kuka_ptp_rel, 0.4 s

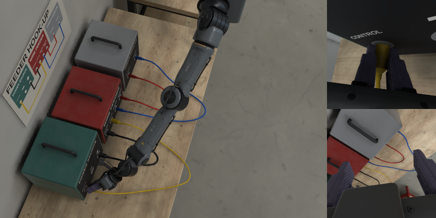R joints 149 -1 -122 85 -50 61 -120, 452 59 551, 2 13 -99, -81 -57 -9, 94. L joints 35 56 -58 18 1 22 -151, 515 836 81, 78 34 -52, -18 -68 -71, 20. Torso joints 559. Base. Camera 206 1256 1913, 0 -41 -91, -100 -6 2

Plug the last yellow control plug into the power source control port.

R: PTP_REL {A1 0.00, A2 -0.16, A3 -0.11, A4 -0.30, A5 0.03, A6 0.10, A7 -0.11}
L: PTP_REL {A1 -0.01, A2 0.38, A3 -0.21, A4 0.92, A5 -0.37, A6 -0.62, A7 0.16}
L: GRIP(0.0)
SET_base({forward -0.2, left -0.1, turn_left 0.05})
